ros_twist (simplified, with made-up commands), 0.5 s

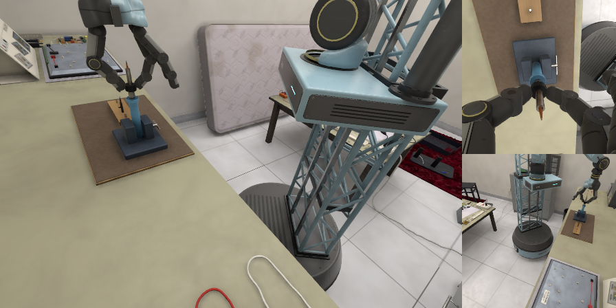R 558 183 1000, -4 -3 -100, -87 -49 5, 18, tips 0 -22 175, 30 95 176, 0 19 177, -30 94 176. Camera 323 682 1209, -3 -79 -61, -99 -5 10

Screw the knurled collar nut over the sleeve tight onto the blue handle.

twist: {linear: {x: -0.001, y: 0.001, z: -0.018}, angular: {x: 0.00, y: 0.00, z: 0.00}}
gripper: {position: 0.003}
thumb: {thumb_x: 0.000, thumb_y: 0.000, thumb_z: 0.000}
index: {index_x: 0.000, index_y: 0.000, index_z: 0.000}
middle: {middle_x: 0.000, middle_y: 0.000, middle_z: 0.000}
ring: {ring_x: 0.000, ring_y: 0.000, ring_z: 0.000}
